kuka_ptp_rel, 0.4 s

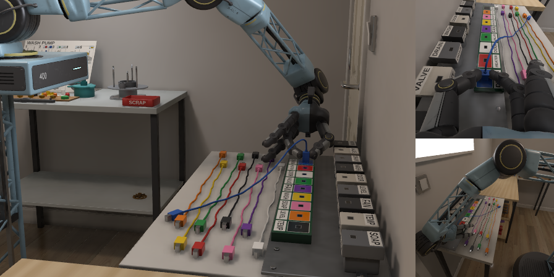R joints -10 76 26 64 107 -95 58, 818 100 50, -2 -85 -52, -100 3 0, 11, tips 0 -17 174, 30 101 174, 0 17 177, -30 106 171. Torso joints 597. Base. Camera 799 -1277 394, -17 96 -22, 98 17 0

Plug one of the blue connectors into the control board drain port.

PTP_REL {A1 0.00, A2 -0.62, A3 0.14, A4 0.30, A5 0.15, A6 -0.29, A7 -0.13}
GRIP(0.0)
SET_thumb({thumb_x 0.0, thumb_y -6.5, thumb_z 4.3})
SET_index({index_x 0.0, index_y -1.5, index_z 1.1})
SET_middle({middle_x 0.0, middle_y 10.1, middle_z 8.0})
